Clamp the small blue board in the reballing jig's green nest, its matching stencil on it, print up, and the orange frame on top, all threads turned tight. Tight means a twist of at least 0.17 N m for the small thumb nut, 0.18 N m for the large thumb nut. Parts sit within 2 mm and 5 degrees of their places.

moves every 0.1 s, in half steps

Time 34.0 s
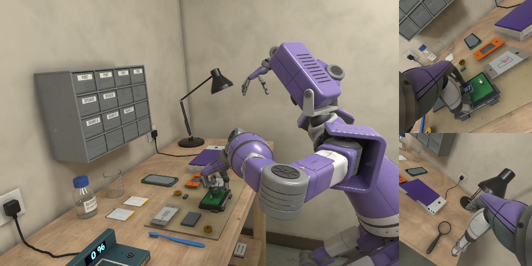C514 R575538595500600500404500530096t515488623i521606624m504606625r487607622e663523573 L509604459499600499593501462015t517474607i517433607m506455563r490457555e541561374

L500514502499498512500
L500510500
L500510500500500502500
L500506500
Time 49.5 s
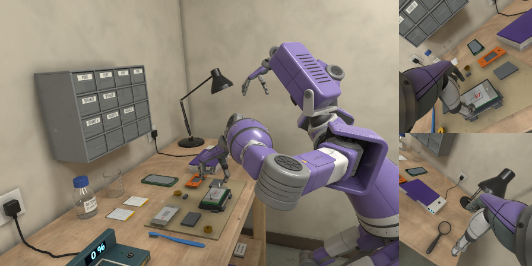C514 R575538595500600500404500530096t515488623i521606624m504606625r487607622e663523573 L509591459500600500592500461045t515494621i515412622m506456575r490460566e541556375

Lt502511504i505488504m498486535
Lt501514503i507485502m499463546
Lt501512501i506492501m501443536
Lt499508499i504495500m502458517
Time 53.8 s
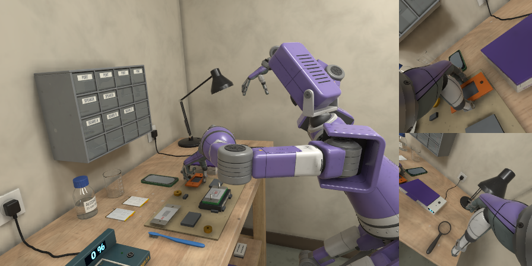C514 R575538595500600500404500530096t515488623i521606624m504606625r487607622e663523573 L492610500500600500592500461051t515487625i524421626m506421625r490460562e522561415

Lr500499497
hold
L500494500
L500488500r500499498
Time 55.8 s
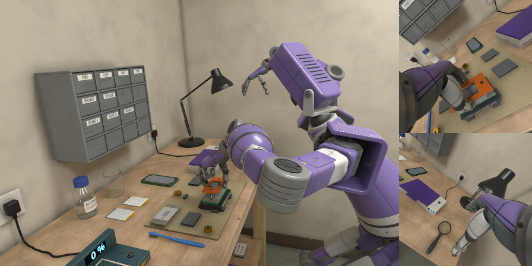C514 R575538595500600500404500530096t515488623i521606624m504606625r487607622e663523574 L509596459500600500592500461051t515487624i524421626m507421625r490457555e542557374

L500506500
L500502500
hold
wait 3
L498502500502500500500
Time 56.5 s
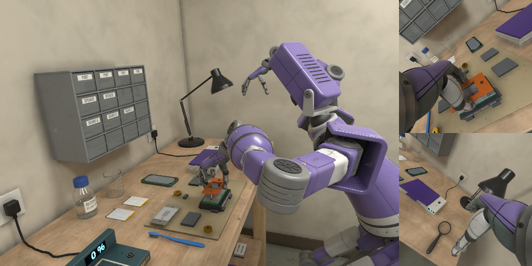C514 R575538595500600500404500530096t515488623i521606624m504606625r487607622e663523573 L509597459500600500592500461051t515487624i524421626m507421625r490457555e542558374

L498504498504500498500
L498506498
L500506500
L500506500
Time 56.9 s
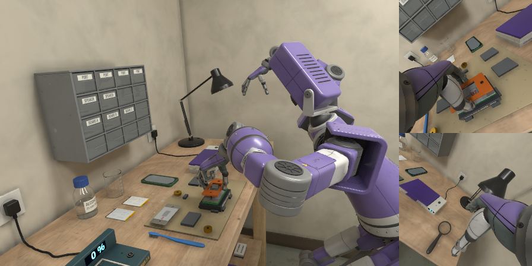C514 R575538595500600500404500530096t515488623i521606624m504606625r487607622e663523573 L509598459501600502592499461051t515487624i524421626m507421625r490457555e542558373

L500506500
hold
hold
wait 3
L500504502496502498500
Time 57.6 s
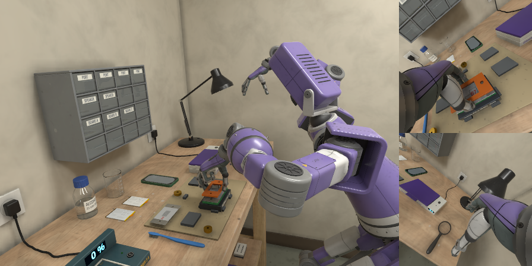C514 R575538595500600500404500530096t515488623i521606624m504606625r487607622e663523573 L509599459501600502592499461051t515487624i524421626m507421625r490457555e542559373

L500506502492502495500
L498508504492500495500
L498510504492500497500
L500512502
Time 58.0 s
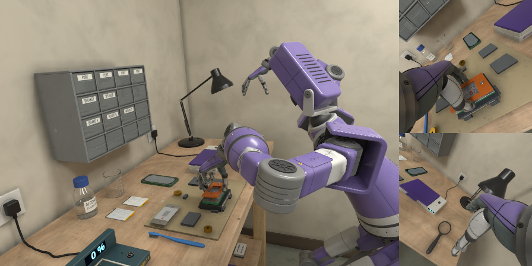C514 R575538595500600500404500530096t515488623i521606624m504606625r487607622e663523573 L509601459505600496592494461051t515488624i523422626m506422625r490457555e540558376

L500510502
L500510502
L500508500502500502500
L502506498508500503500
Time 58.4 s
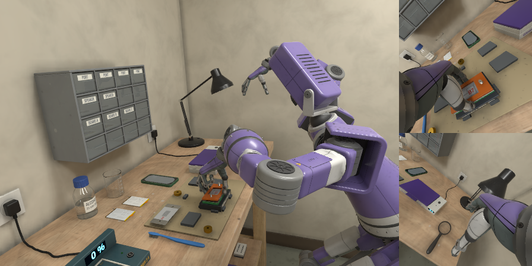C514 R575538595500600500404500530096t515488623i521606624m504606625r487607622e663523573 L509603459504600496592494461051t515488624i523422626m506422625r490457555e540559376

L502504496512500505500
L502504496510500505500
hold
hold
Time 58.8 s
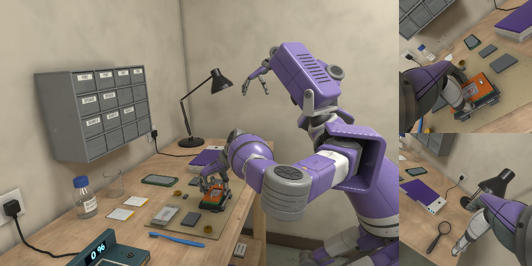C514 R576538595500600500404500530096t515488623i521606624m504606625r487607622e663523573 L509603459501600502592500461051t515488624i524422626m507422625r490457555e543561373

L500502500
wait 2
Lt500491499i500504499m500504499
Lt500501500i500501500m500501500
Li500499500m500499500
Lt500501500i500498500m500498500
Lt500501500i500498500m500498500
Lt500502500i500497500m500497500
Lt500506500i500493500m500493500r500501504
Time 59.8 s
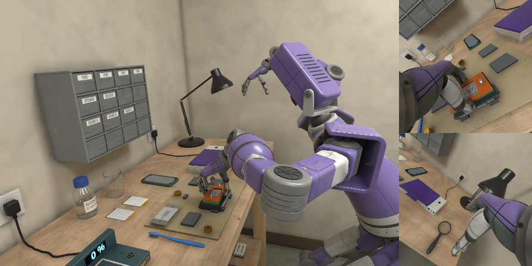C514 R575538595500600500404500530096t515488623i521606624m504606625r487607622e663523573 L509604459501600502592500461057t515490624i524419626m507419625r490457555e543561373

Lt500504500r500501505
Lr500501505
Lr500501506
Lr500501505
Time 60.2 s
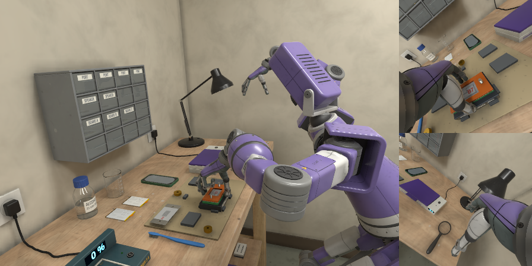C514 R575538595500600500404500530096t515488623i521606624m504606625r487607622e663523573 L509604459501600502592500461067t515494624i524413626m507413625r490459563e543561373

Lr500501504
Lt500499500
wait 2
L500492500
L500482500
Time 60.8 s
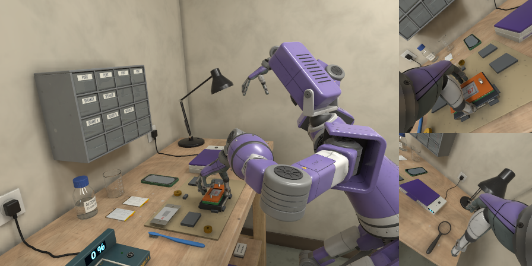C514 R575538595500600500404500530096t515488623i521606624m504606625r487607622e663523573 L509603458501600502592500461066t515494624i524413626m507413625r490460566e543561373

L498462502498496500500
L492450505498490500500t500497500i500502500m500503500e489472517
L467452518496480502500t500491500i500507500m500508500e472466536
L440464530496470502500t500489500i500511500m500512500
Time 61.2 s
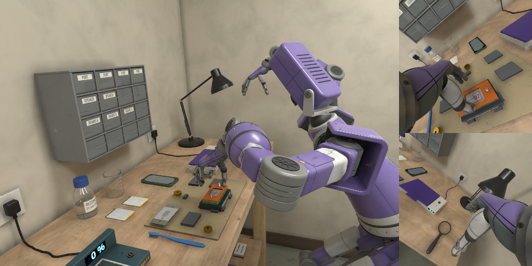C514 R576538595500600500404500530096t515488623i521606624m504606625r487607622e663523573 L506594460500600501595500468060t515491624i524415626m507416625r490460566e540556377

L421480542498466500500t500498500i500500499m500501500
L411494544500466500500t500493499i500502499m500503499r500500499
L407502545500464502500t500498500i500504500m500503500r500500501e458490585
L409506544500464502500t500497500i500505500e464492585
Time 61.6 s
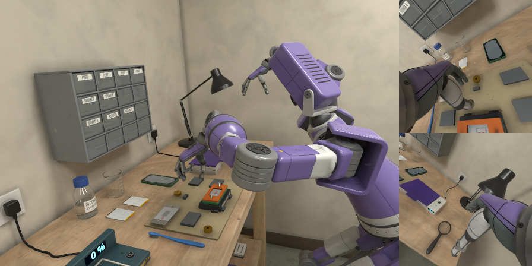C514 R575538595500600500404500530096t515488623i521606624m504606625r487607622e663523573 L488592469501600500600499493046t515482624i524421625m507422625r490460565e530553394

L421524540500468502500i500501500m499500500r500500501e469504578
L438544530500476502500t500492499i500503500m500503499r500500499e478518558
L463550517500486502500t500499500i500502500m500501500r501500500e486520533
L484544507t500496500i500503500m500503500r500500499
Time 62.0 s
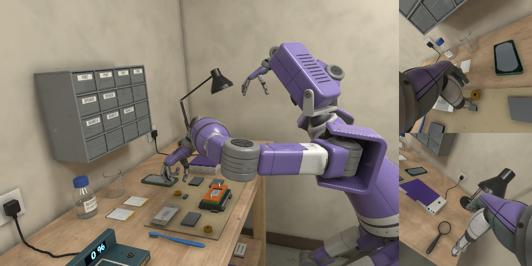C514 R575538595500600500404500530096t515488623i521606624m504606625r487607622e663523573 L475599476501600500599499512038t515478624i524425625m506425625r490460566e525555407

L496526500t500503500i500500501m500499500r500500501
Lt500503500i500499500m500499500
Li500499500
hold
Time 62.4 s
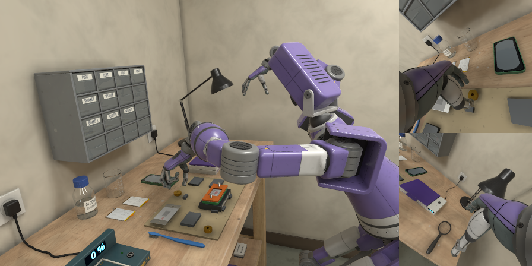C514 R575538595500600500404500530096t515488623i521606624m504606625r487607622e663523573 L474602476500600500599500512042t515481624i524425625m506425625r490460567e524556407

hold
L500518500
L500536500
L500542500
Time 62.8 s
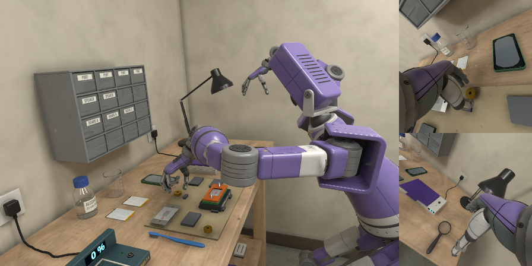C514 R575538595500600500404500530096t515488623i521606624m504606625r487607622e663523573 L474607476500600500599500512042t515482624i524424625m506425625r490460567e524558407

L500532500
L500518500
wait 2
Lt500498500i500503500m500502500
Lt500492500i500508500m500508500
